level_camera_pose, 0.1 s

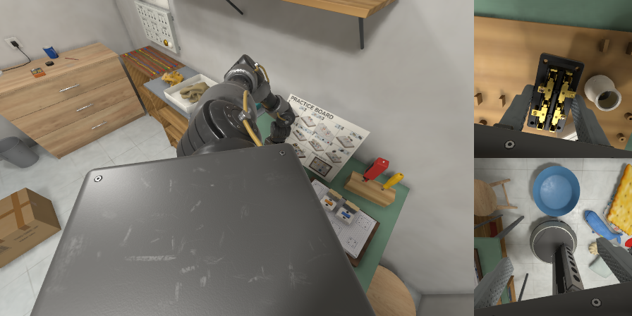R 325 278 -423, 0 100 0, -50 0 -87, 110. L 185 746 575, 0 100 0, 61 0 -79, 50. Base. Head 80 52. Camera 823, 0 79 61, 100 0 0
R581569144500600500450500413110 L546687394500600500561500421050 B500500500 E500500

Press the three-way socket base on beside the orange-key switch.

R581570144500600500450500413110 L552681384500600500543500410040
